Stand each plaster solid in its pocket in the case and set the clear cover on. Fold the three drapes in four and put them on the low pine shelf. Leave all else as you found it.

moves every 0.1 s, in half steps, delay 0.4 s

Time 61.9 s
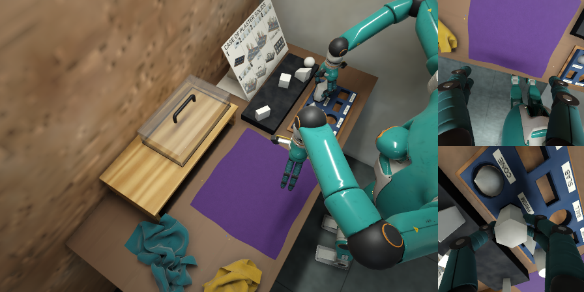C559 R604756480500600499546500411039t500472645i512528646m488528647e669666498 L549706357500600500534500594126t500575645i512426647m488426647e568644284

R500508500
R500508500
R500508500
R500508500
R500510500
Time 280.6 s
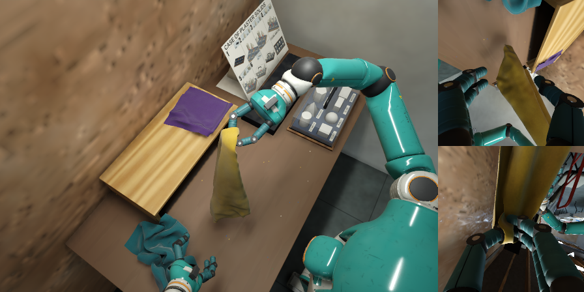C559 R501648346425535444566534433000t500496644i512501646m488502646e606663402 L478714294517568571434454560080t500549645i512452647m488452647e492656183

hold
hold
hold
hold
hold
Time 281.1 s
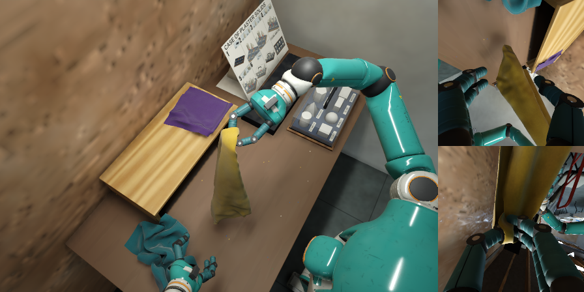C559 R501648346425535444566534433000t500496644i512501646m488502646e606663402 L478714294517568571434454560080t500549645i512452647m488452647e492656183

hold
hold
hold
hold
hold
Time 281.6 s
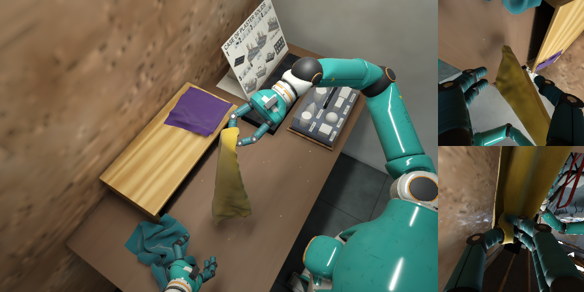C559 R501648346425535444566534433000t500496644i512501646m488502646e606663402 L478714294517568571434454560080t500549645i512452647m488452647e492656183

hold
hold
hold
hold
R500500500506498501500 L500502500501500497500
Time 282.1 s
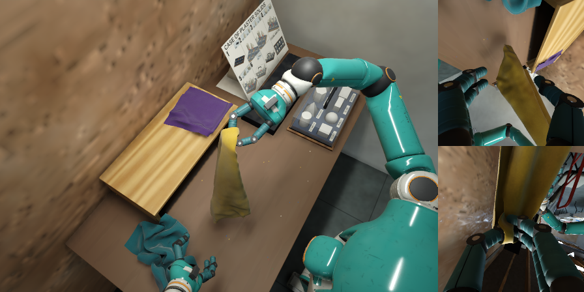C559 R501648346425535444566534433000t500496644i512501646m488502646e606663402 L478714294517568571434454560080t500549645i512452647m488452647e492656183

R500500500514494503500 L502502499
R500498500524490504500 L502502499502498496500
R500498500528488503500 L502502496504498495500
R499498498531488504500 L501504494504500495500
R497498499532488506500 L502504496505500497500
R499500498532488506500 L502504496504498495500
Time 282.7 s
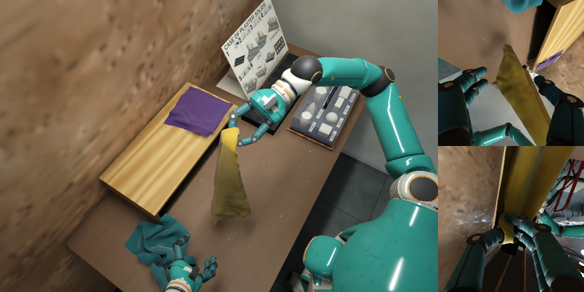C559 R502648346426538444568539438000t500496644i512501646m488502646e606663402 L478714294518567572434455559080t500549645i512452647m488452647e492656183

R500500500529488505500 L502504496504498495500
R500498500531486504500 L501504497504498495500
R499498498531486504500i500484491 L501504497504500495500
R499498498532488506500 L501504497504500495500
R499500498532488506500 L502504496504498495500
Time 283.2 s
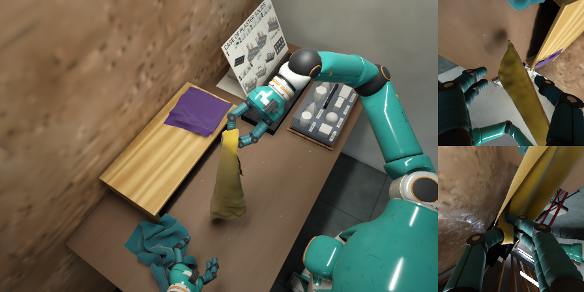C559 R502648346431551448572557460000t500496644i512500645m488502646e600659400 L479715293520563575431456557080t500549645i512452647m488452647e493657182

R499498498531488504500 L502504496504498495500
R500498500529488505500 L502504496504500495500
R500498500529486505500 L501504497503500498500
R499500498528482506500 L501502497503498498500
R499500498526480507500 L501502497504500495500
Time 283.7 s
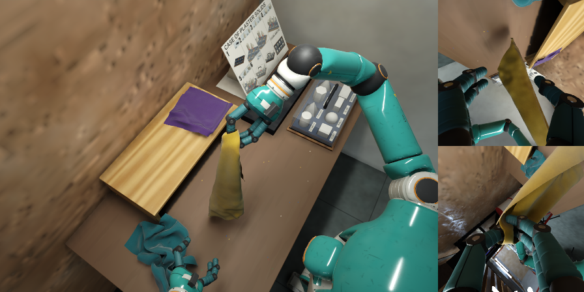C559 R501648346435562457572568489000t500496644i512499645m488502646e595654397 L480716292522559577428457554080t500549645i512452647m488452647e493659180

R500500500525478505500 L502504499
R500498500523476507500 L502504499503500498500
R500498500523476507500 L503502498503498498500
R500500500525478505500 L501502497502500496500
R499500498523478507500 L501502497502500496500
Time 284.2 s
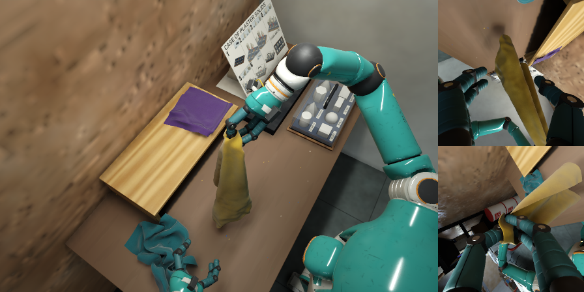C559 R502648346438569463568571519000t500497643i512499645m488502646e592651395 L480717291524556579426458552080t500549645i512452647m488452647e493661179

R499500498523476507500 L502504499503500498500
R500498500523476507500 L502504499503500498500
R500498500523476507500 L501504497502500496500
R500500500523476507500 L501502497502500496500
R500500500524478504500 L501502497503500498500
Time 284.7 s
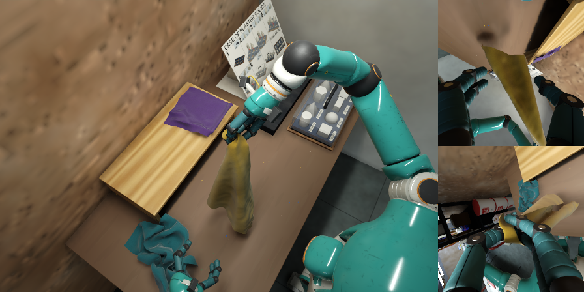C559 R502648346442574466556567549000t500497643i512499645m488502646e588650393 L480718291525553581425458551080t500549645i512452647m488452647e494662178

R499500498524478504500 L502504499503500498500
R499500498523476507500 L502504499503500498500
R500500500523476507500 L500502500502500496500
R500498500523476507500 L500502500502498496500
R499500498523476507500 L502504499503500498500
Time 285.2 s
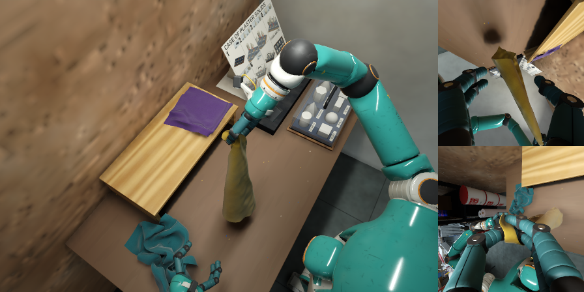C559 R502647346446578470539555574000t500497643i512498645m488502646e585648390 L481719290527550582424459550080t500549645i512452647m488452647e494663178

R500500500523476507500 L501504497503500498500
R500500500523476507500 L501504497502500496500
R500500500522476505500 L501502497502500496500
R500500500520476506500 L502502499503500498500
R500498500520474506500 L502504499503500498500
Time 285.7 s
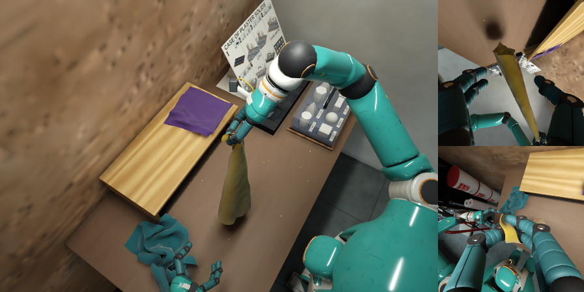C559 R502648346447581475516539591000t500497643i512498645m488502646e583647388 L481720290528547584422460548080t500549645i512452647m488452647e494664177

R500500500519472507500 L502504499503500498500
R499500498519472507500 L501504497502500496500
R500500500518472505500e501496497 L501504497502500496500
R500498500518472505500 L500502500503500498500
R500498500519472507500 L500502500503500498500
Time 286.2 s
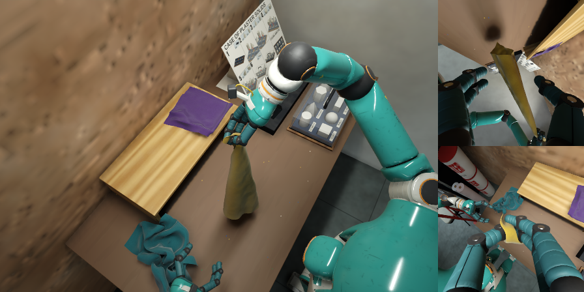C559 R502647346448583479491520598000t500497643i512498645m488502646e582646387 L481720290529544585421460547080t500549645i512452647m488452647e494665177

R500502500519472507500 L502506499502500496500
R500500500518472505500 L502504499504500495500
R500500500519474504500
R500500500520474506500 L501502497503500498500
R500500500519472507500 L501502497503500498500
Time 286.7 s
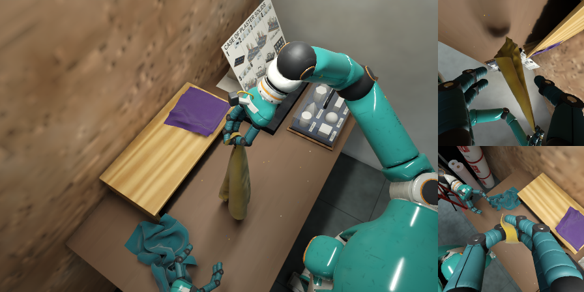C559 R502647346449583479467504594000t500497643i512498644m488502646e581646387 L482721289530541586420461546080t500549645i512452647m488452647e493666177

R500500500518472505500 L502504499502500496500
R500500500518472505500 L502504499502500496500
R499500498519472507500 L500504500505500497500
R500500500519472507500 L499504498505500497500
R500500500518472505500 L501504497502500496500
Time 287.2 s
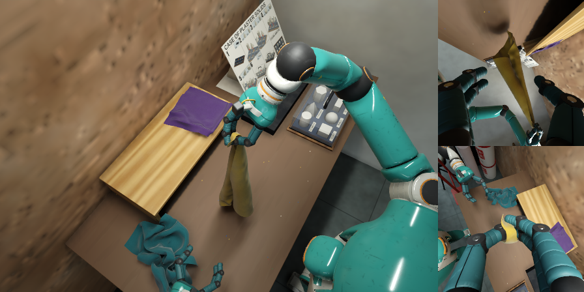C559 R502647346450584480441484579000t500497643i512498644m488502646e580646386 L482722289531537587419463545080t500549645i512452647m488452647e493668176

R500500500518474505500 L502502499502500496500
R500500500518474505500 L502504499503500498500
R500500500515478505500
R500500500509484504500 L500502500502500499500
R500500500507492503500
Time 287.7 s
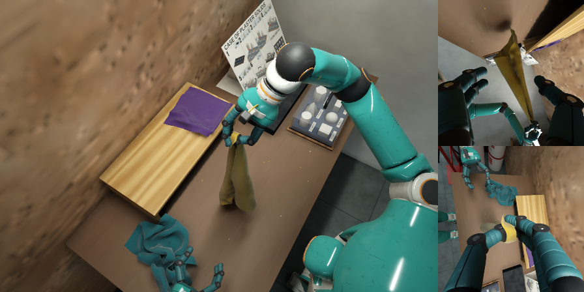C559 R501647346450585481424468557000t500497643i512498644m488502646e579647386 L482723288532533589417464544080t500549645i512452647m488452647e493669176

R500500500503498501500
hold
hold
hold
hold
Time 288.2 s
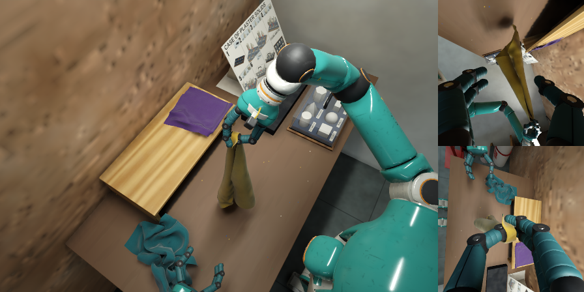C559 R501648346450585482418460541000t500497643i512498644m488502646e578647385 L482723288533531589417464543080t500549645i512452647m488452647e493670176

hold
hold
hold
hold
hold
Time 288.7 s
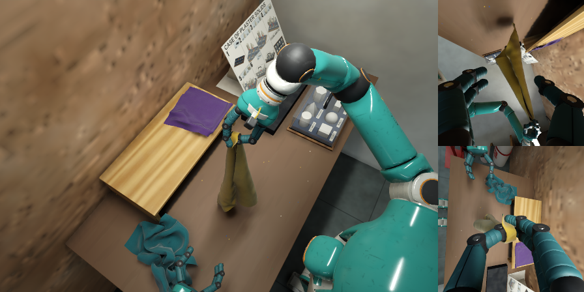C559 R502647346450585482418461542000t500497643i512498644m488502646e578647385 L482723288533531589417464543080t500549645i512452647m488452647e493670176

hold
hold
hold
hold
hold
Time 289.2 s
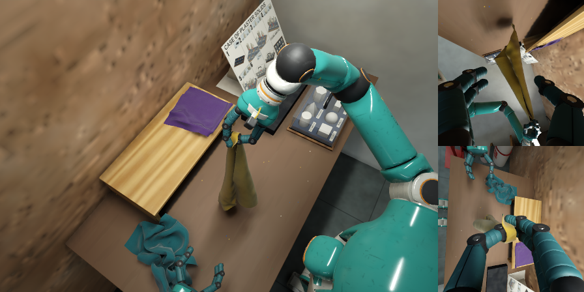C559 R502647346450585482418461542000t500497643i512498644m488502646e578647385 L482723288533531589417464543080t500549645i512452647m488452647e493670176

hold
hold
hold
hold
hold
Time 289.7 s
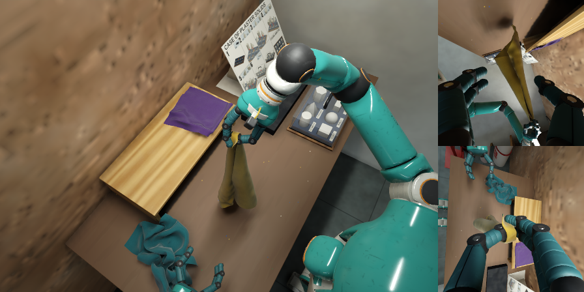C559 R502647346450585482418461542000t500497643i512498644m488502646e578647385 L482723288533531589417464543080t500549645i512452647m488452647e493670176

hold
hold
hold
hold
hold
hold
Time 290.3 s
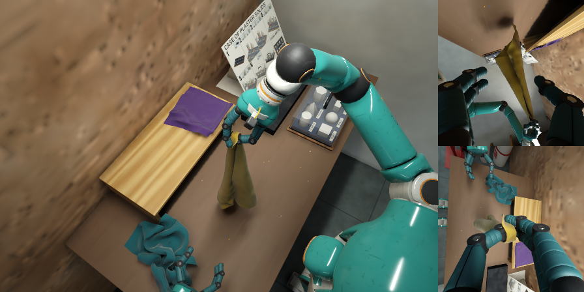C559 R502647346450585482418461542000t500497643i512498644m488502646e578647385 L482723288533531589417464543080t500549645i512452647m488452647e493670176

hold
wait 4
R500498500497506499500 L501500502
R500496500492512498500 L501502502499500498500
R501496502486520497500 L500504504
R501494502483524496500 L500504504
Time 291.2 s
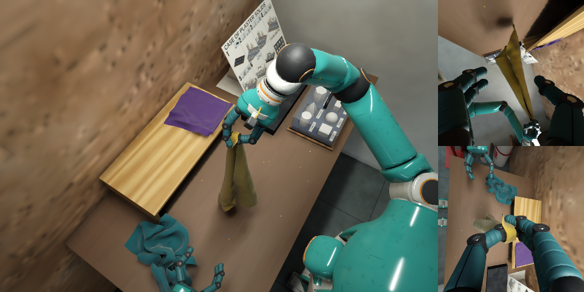C559 R502647346450585482418461542000t500497643i512498644m488502646e578647385 L482723288533531589417464543080t500549645i512452647m488452647e493670176

R501494502482526495500 L500504504497500499500
R503494501482528495500 L502504506
R503494501481528496500 L500506507
R500492500481528496500 L499506506
R500494500482528495500 L500506504499498498500
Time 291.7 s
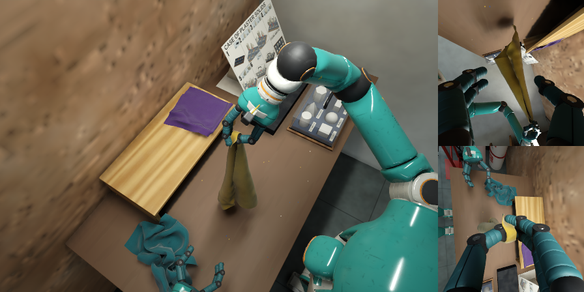C559 R502647346449584482424467556000t500497643i512498644m488501646e579646385 L482724289533532589417465543080t500549645i512452647m488452647e492671177

R502494499482526495500 L500504504
R503494501481526496500 L502504506497500499500e495494508
R501492502481528496500 L502504506
R502492503482528495500 L500504507
R501494502482528495500m500482490 L500506504499500498500
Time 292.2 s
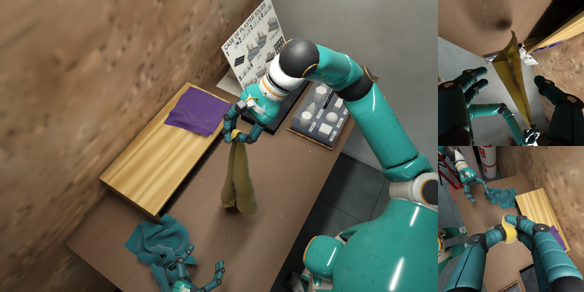C559 R502645346448583481441482579000t500498643i512498645m488501646e580645386 L483726291533533589416466543080t500549645i512452647m488452647e491672178

R500494500481528496500 L500506504
R501494502481528496500 L499504506497500499500
R501496502482528495500 L500504507
R502494499482526495500 L502506506
R502494499482526495500 L500506504
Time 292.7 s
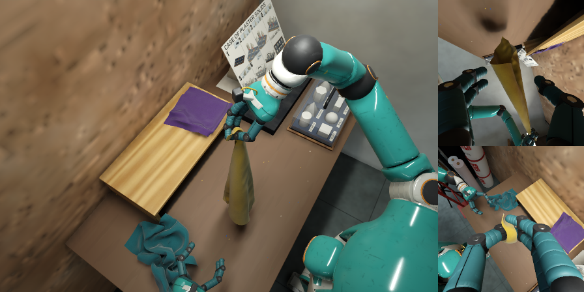C559 R502643346447582480464499593000t500498643i512499645m488501646e581644386 L483727292533534588416468544080t500549645i512452647m488452647e490671180

R501494502481526496500 L500504504499498498500
R501494502481526496500 L502506506
R501494502480526494500 L503506508497500499500
R501494502480526494500 L500506507
R503496501481526496500m500482489 L500506507497500499500
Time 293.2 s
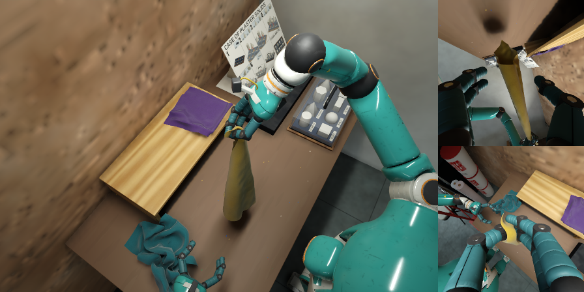C559 R503641346445581480490517598000t500498643i512499645m488500646e582643386 L483728294533535588416469544080t500549645i512452647m488452647e489672181

R503494501481526496500 L502508506
R501494502480526494500 L500506507499500498500
R499496503478526495500 L500506507
R498496501478526495500 L501506509499500498500
R501496502480526494500 L503506508497500499500
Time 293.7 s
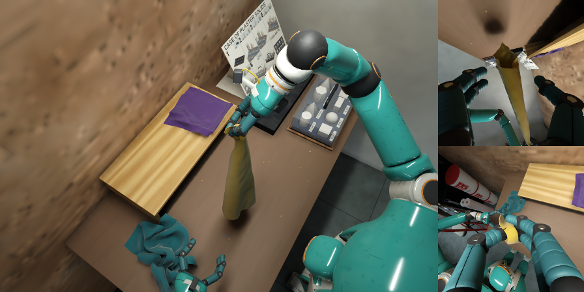C559 R503640347444580479515535592000t500498643i512499645m488501647e584643386 L483730296533536587415470544080t500549645i512452647m488452647e488673183

R503494501481526493500 L502506506497500499500
R503494501482526495500 L502506506
R503494501481526496500 L502506506499500498500
R503496501480526494500e513492501 L502504506
R501494502480526494500 L501506509497500499500
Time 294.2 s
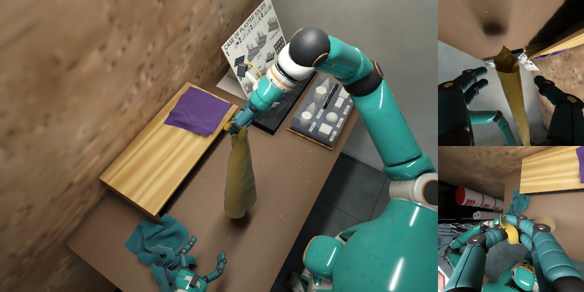C559 R503639347443579477539551577000t500498643i512499645m488501646e585643387 L484732298533537587415472545080t500549645i512452647m488452647e487674185

R503494501480524494500 L501506509497500499500
R501498502480526494500 L502506506
R501496502480526494500 L502508506499500498500
R503494501479524492500 L503508508
R503496501477524493500 L503506508497500499500
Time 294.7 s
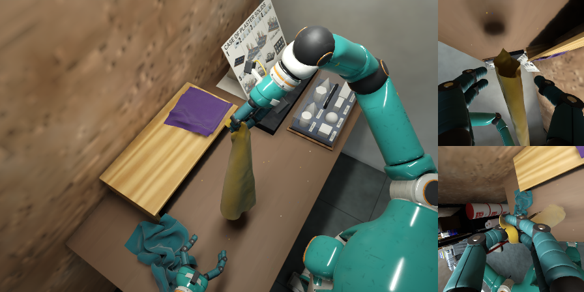C559 R504637347441577477558561554000t500498643i512498644m488501647e588641387 L484733299534538586415473545080t500549645i512452647m488452647e485674187

R501496502477524493500 L501506509
R502496499479524492500 L501506509499500498500
R502498499479524492500 L503508508
R503496501477524493500 L503506508
R501496502477524493500 L501506509499500498500
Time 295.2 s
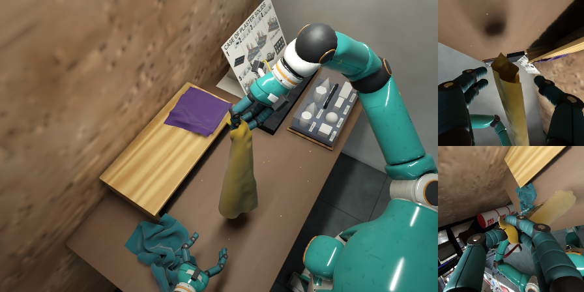C559 R504636347440576476572565525000t500498643i512498644m488502647e589640388 L484735301534539585415475546080t500549645i512452647m488452647e484675189

R501496502480524494500 L501506509
R503494501480524494500 L501506509
R503496501479524492500 L503508508497502499500
R503494501477524493500 L503508508
R502496503477524493500 L501506509
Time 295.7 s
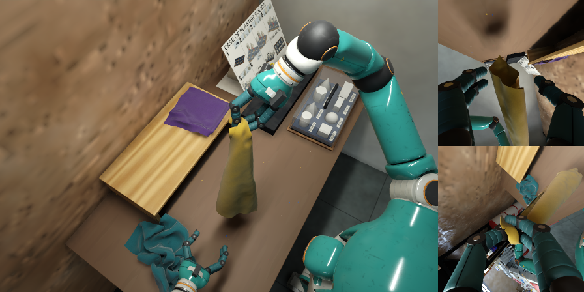C559 R505635347439575474579561494000t500499642i512498644m488502647e590640388 L485737304535539585414477546080t500549645i512452647m488452647e483676192

R502498503479524492500 L501506509
R503496501480524494500 L502506511499500498500
R503496501480522494500t500516490 L503506508
R502496503482518495500 L502506506
R502500503488514496500 L500504504
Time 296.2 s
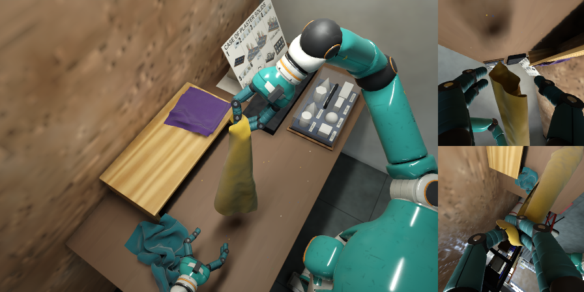C559 R505633347438573473577552463000t500500642i512499645m488502647e592639388 L485739306536540584415478547080t500549645i512452647m488452647e482677194

R502502503493508497500 L502502503
L501500502
R500500500500500500500
hold
Rm500478488 L498500501
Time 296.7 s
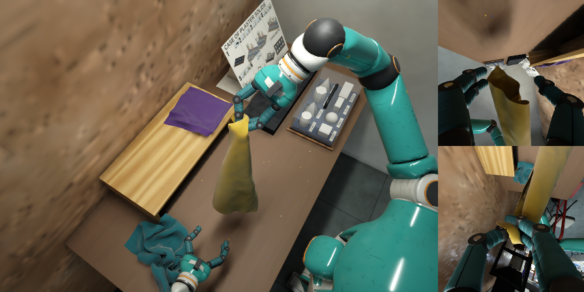C559 R506632348436572473570540441000t500501641i512498644m488504647e594638389 L486741308536540584415478547080t500549645i512452647m488452647e481679196

hold
hold
hold
hold
hold
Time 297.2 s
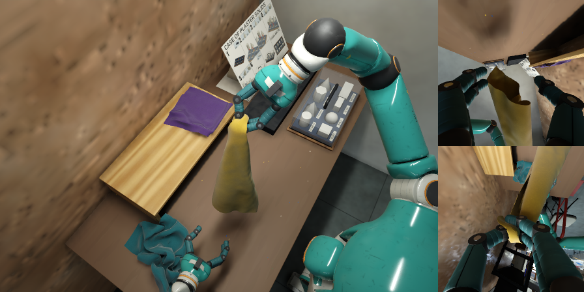C559 R506632347436572473570540441000t500501641i512498645m488504647e593638389 L486741308536540584415478547080t500549645i512452647m488452647e481679196

hold
hold
hold
hold
hold
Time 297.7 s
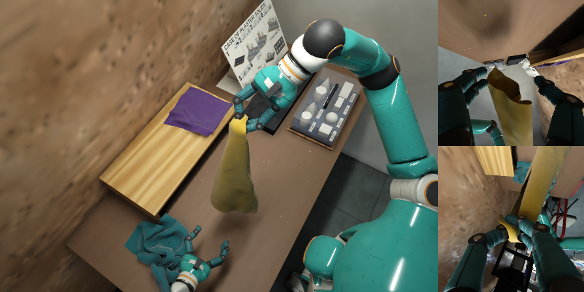C559 R505632347436572474570540441000t500502641i512498645m488504647e593638388 L486741308536540584415478547080t500549645i512452647m488452647e481679196

R500500500
R500502500500500500500
Rt500514492
hold
hold
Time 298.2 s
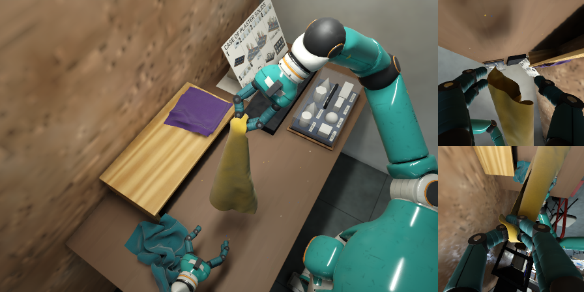C559 R506632347436572473570540441000t500502640i512499645m488504647e594638389 L486741308536540584415478547080t500549645i512452647m488452647e481679196

hold
hold
hold
hold
hold
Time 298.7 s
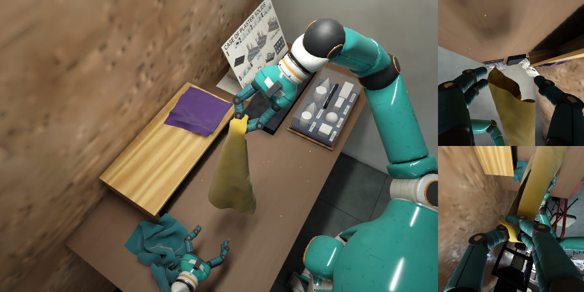C559 R506632347436572473570540441000t500502640i512499645m488504648e594638389 L486741308536540584415478547080t500549645i512452647m488452647e481679196

hold
hold
hold
Rt500515491
hold
